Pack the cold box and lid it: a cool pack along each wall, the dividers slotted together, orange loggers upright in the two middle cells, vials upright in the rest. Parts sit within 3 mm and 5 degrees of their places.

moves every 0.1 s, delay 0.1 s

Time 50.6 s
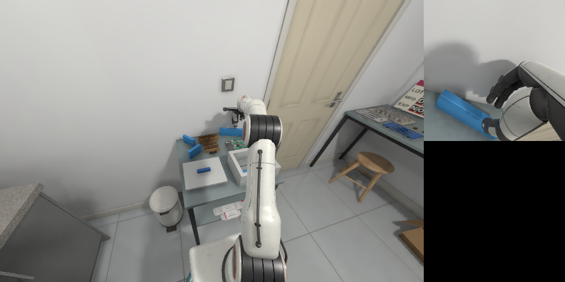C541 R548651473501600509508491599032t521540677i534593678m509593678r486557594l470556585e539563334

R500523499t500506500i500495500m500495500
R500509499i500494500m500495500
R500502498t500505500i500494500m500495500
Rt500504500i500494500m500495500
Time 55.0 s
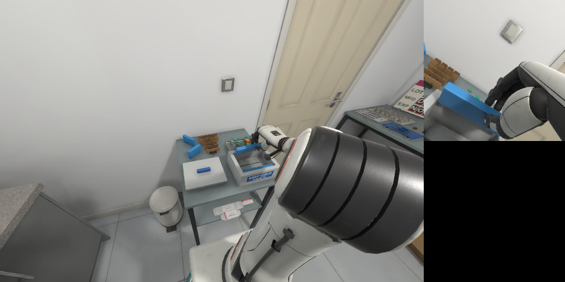C541 R565632396489589543476455586014t521549676i534584678m508584678r485561580l469560573e534532272

R502499498500500502500
R503504498499501502500
R502515499
R500525500
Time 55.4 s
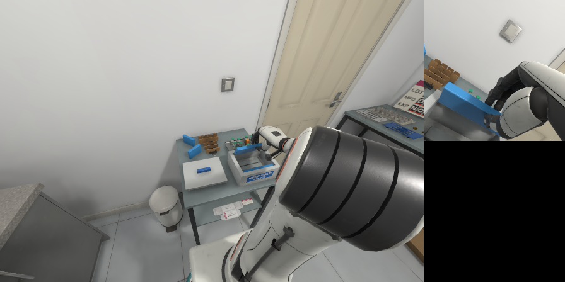C541 R566633396487589543478455587014t521549676i534584678m508584678r485561580l469560573e535533273

R500527500
R500525500
R500524499
R499521500
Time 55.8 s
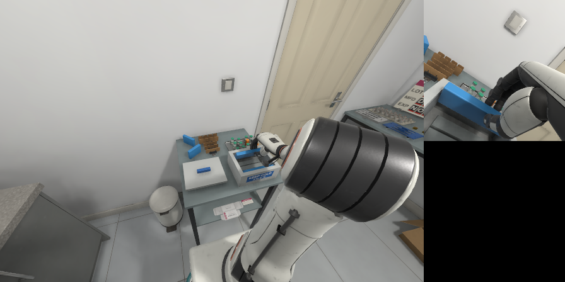C541 R566646396487590543478456587014t521549676i534584678m508584678r485561580l469560573e541534281

R500515500
R500510500t502515495i498491497m500493497
R499506500t500503500i500499500m500499500
R499503500t500499500i500501500m500501500
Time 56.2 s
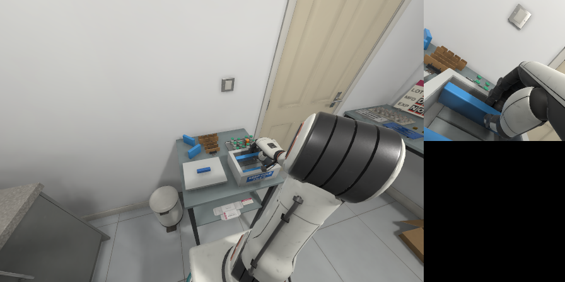C541 R566652397487590543478456587014t521549676i534584678m508584678r485561580l469560573e544535285

Rt500499500i500502500m500502500
R500499499499500500500t500499500i500502500m500502500
R500499500497500499500t500498500i500503500m500503500
R499498500499500500500t500497500i500503500
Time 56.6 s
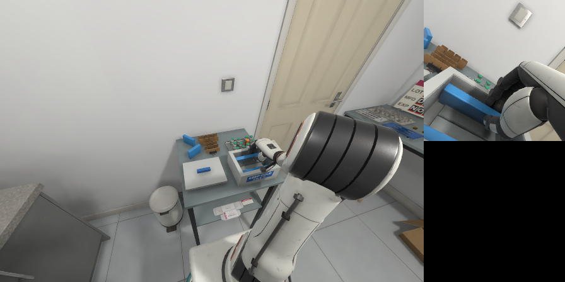C541 R566653397487590542478456587019t521546677i534586678m508586678r485561580l469560573e544535285

R500495499506500502500
R500493499512500503500
R499493503513500503500i500501500
R498495507510500503500r501500500l499500500
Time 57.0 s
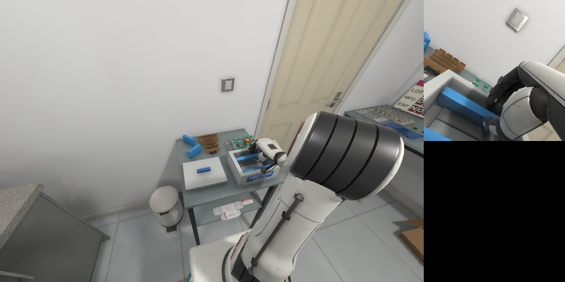C541 R565650397485585551479447582025t520543677i534589678m508589678r485561580l469560573e546536287

R498496509505500502500
R498494508500500500500
R497488505493500498500
R498485502491500498500m500501500r499499502l501500503
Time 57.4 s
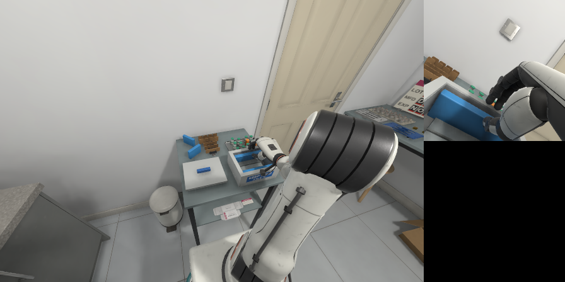C541 R565649401484582555480442579025t521543677i534589678m508589678r486561580l467560573e547536288

R500490499494500498500r499497509l502498505
Rt501500500r500498506l502496509
Rr500499504l501498505
Rr500498505l500500504
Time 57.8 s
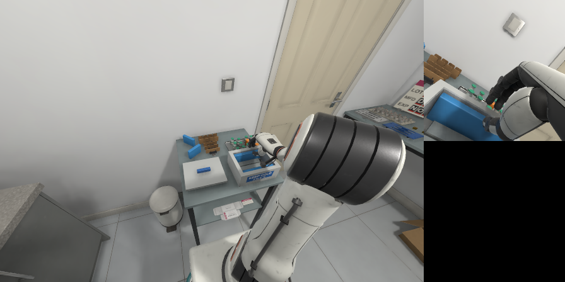C541 R565645401486587547479450584025t521543677i534589678m508590678r486558587l469557580e542534283

R499496500t500497500i500504500m500503500l501500502
R495487501r500498505l501500502
R486482502499498499500r500500503l501500502
R470489505496495497500l500499502
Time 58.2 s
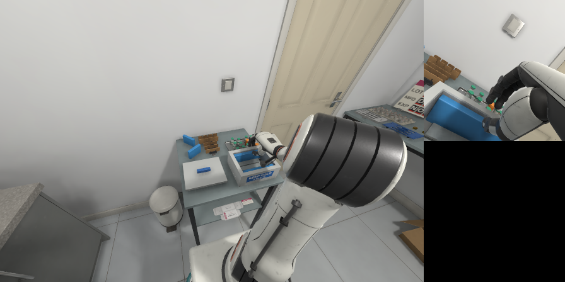C541 R564643401486587548479450584030t521541677i534592678m509592678r486556591l469557582e541534282

R457497509494493496500r500501502
R450500511494491496500
R448499511494491496500l501500501
R447499510493491496500
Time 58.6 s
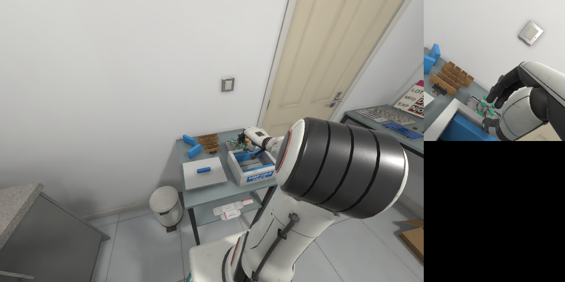C541 R545641405486592538466460585031t521540677i534593678m509593678r486557594l469556584e536533279

R446499511493491496500l501500500
R447500511494491496500
R447500510494491496500
R447499510494491496500
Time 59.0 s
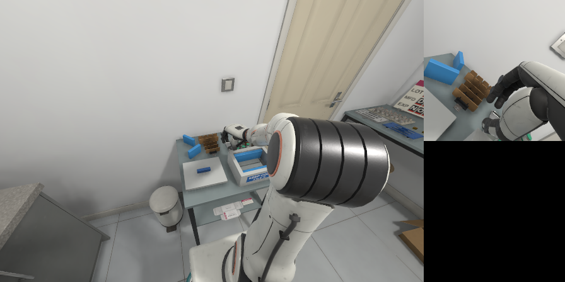C541 R522641410489596526453472584031t521540677i534593678m509593678r486557594l470556585e534534283

R447499511494491496500
R446500511494491496500
R447500510494491497500
R447500510493492497500
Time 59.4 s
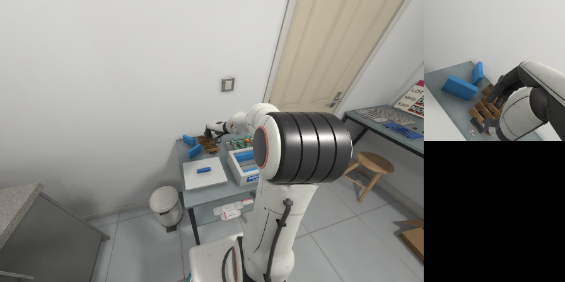C541 R501642414493598516442483580031t521540677i534593678m509593678r486557594l470556585e531535289

R450502510493492497500
R457506509494491497500
R467511506495492497500
R482517503496494498500
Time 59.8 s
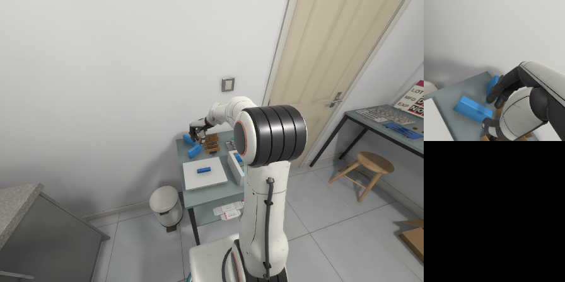C541 R479644418498600503430497572031t521540677i534593678m509593678r486557594l470556585e524540304

R493517501498496499500
R499510500
hold
hold
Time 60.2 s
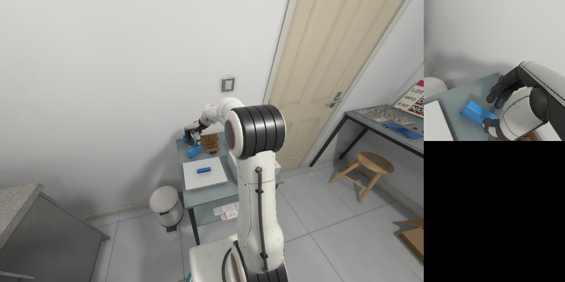C541 R475650419501600500427500568032t521540677i534593678m509593678r486557594l470556585e523542308

hold
hold
hold
R502499499
hold
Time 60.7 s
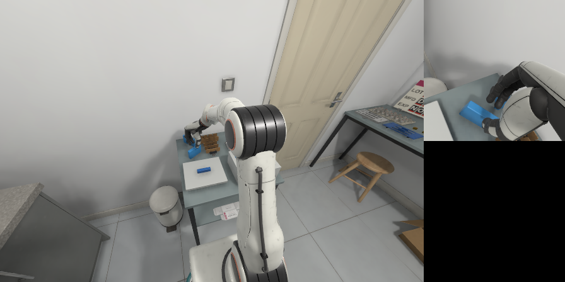C541 R475649419500600500427500568032t521540677i534593678m509593678r486557594l470556585e523542308

hold
R501499499
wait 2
R500500501
R499502503
R499512503500499500500
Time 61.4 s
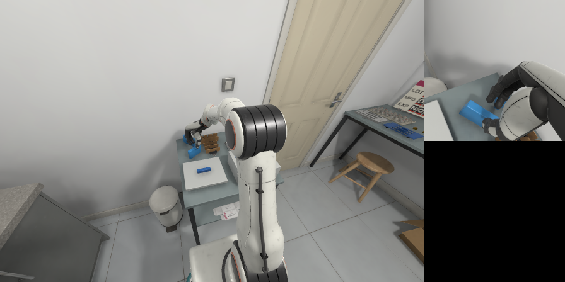C541 R476650419500600500427500568032t521540677i534593678m509593678r486557594l470556585e523542308

R500522501t500502500i500498500m500498500
R500521499t500506500i500494500m500495500
R501511499
R501503498t500505500i500494500m500495500
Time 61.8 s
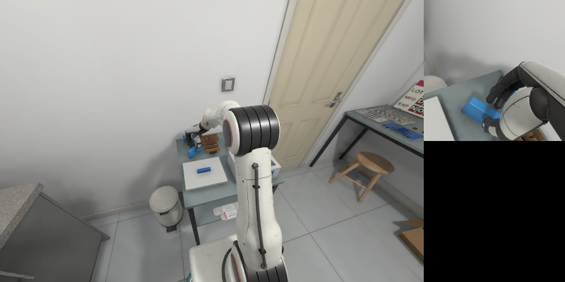C541 R475657420500600500426500568025t521544677i534590678m508590678r486557594l470556585e522545312

Rt500505500i500494500m500495500
Rt500505500i500494500m500495500
Rt500501500i500498500m500499500
Rt501509497i499496498m500497498r500500498l500500499
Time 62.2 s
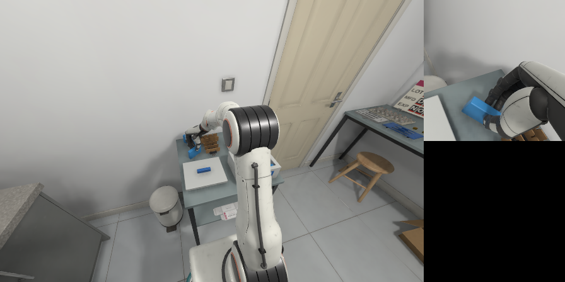C541 R475658420500600500426500568017t521547677i534585679m509585679r486557594l470556585e522545312

Rt502518494i498492497m500493496r500500496l500500496
Rt503526490i497488495m500488494r500500496l501500496
Rt503524492r500500496l501501496
R500498500t502524492i498486496m499488495r500500496l501501496
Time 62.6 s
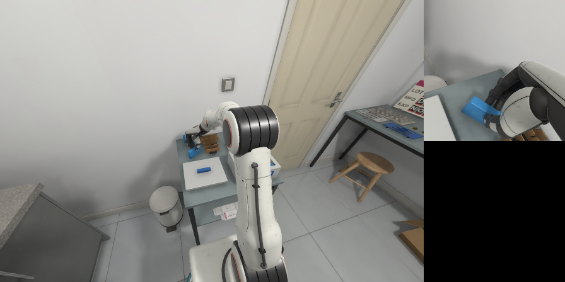C541 R475658420500600500426500568015t521549676i534585678m509585678r486557591l470556581e522545312

R500489500500501500500i498486496r500500496
R501478499499503500500r500501496l500501497
R505466498498509501500r500501496l500501497
R509458496496518501500
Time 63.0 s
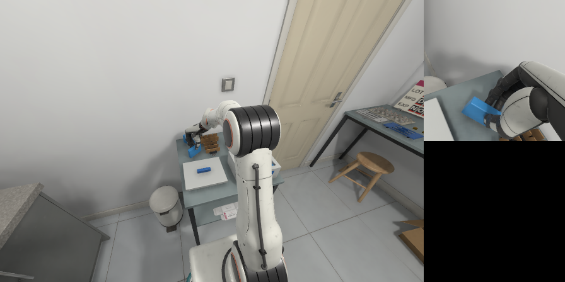C541 R475653420500600499429501570014t521549676i534584678m509585678r486557585l470557577e523543308

R516463493495523501500r500501496l500501497
R522475490495525501500
R531484486494526500500
R539486483494527500500t503524492r499502498l500501498
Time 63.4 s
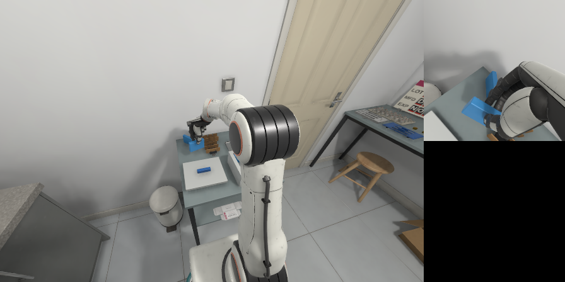C541 R483639416495600493457505590014t521549676i534584678m509585678r486558581l469559574e526537297

R544487480494527500500
R547488479493527500500
R546488479493527500500r500502499
R546488479493527500500
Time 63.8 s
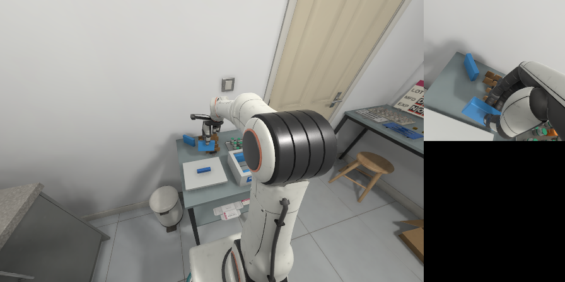C541 R501634408489598487497513599014t521549676i534584678m509585678r486560580l469559572e529534285

R546487478493527499500
R546488479493526499500
R546488479493527500500
R546488479493527500500
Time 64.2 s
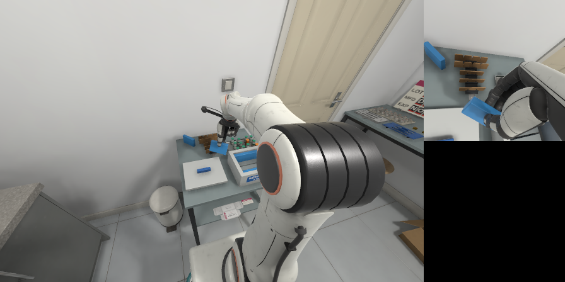C541 R520629398480597485536522591014t521549676i534584678m509585678r486561579l469559572e531533275

R546488478492526499500
R545489478492526500500
R539491481492527500500
R531495485492527500500
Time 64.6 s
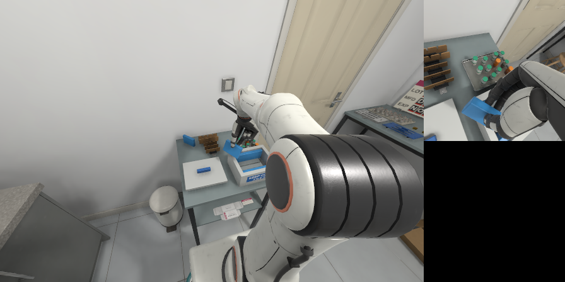C541 R536624390473595485565529570014t521549676i534584678m509585678r486561579l469559572e532532272

R526506487493525500500
R524519488493523500500
R518524491494519500500
R509523495495514500500
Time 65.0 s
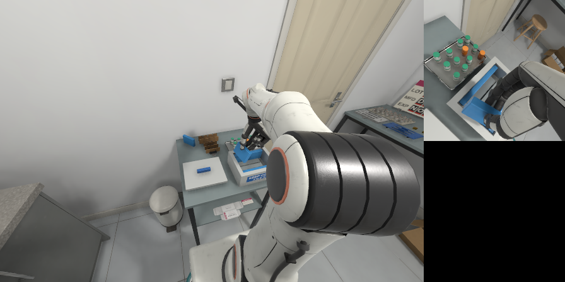C541 R549628384466593489587536534014t521549676i534584678m509585678r486561579l469559572e532533276

R502515498497508499500
R500506499499503499500
hold
R500499499
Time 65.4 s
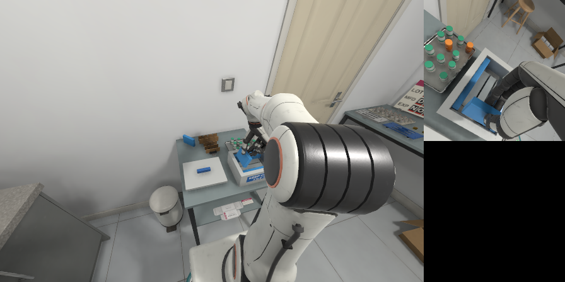C541 R550633383465593490590537524014t521549676i534584678m509585678r486561579l469559572e533533278

hold
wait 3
R499499500
hold
hold
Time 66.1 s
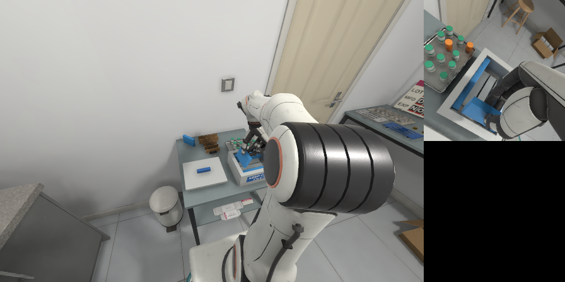C541 R550633384465593490590537524014t521549676i534584678m509585678r486561579l469559572e533533278

hold
R500499500501501500500
R500500500502501499500
R500511500501501499500
R500522499
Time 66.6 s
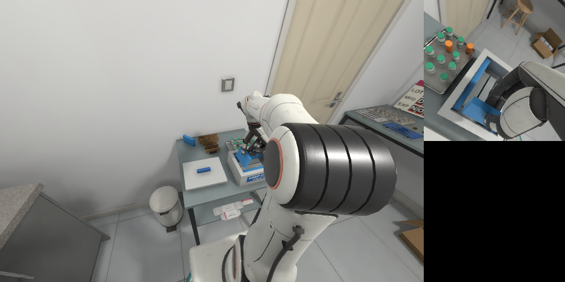C541 R550635384466594492591535523014t521549676i534584678m509585678r486561579l469559572e533533278

R499528499
R500526499
R500524499
R500521499
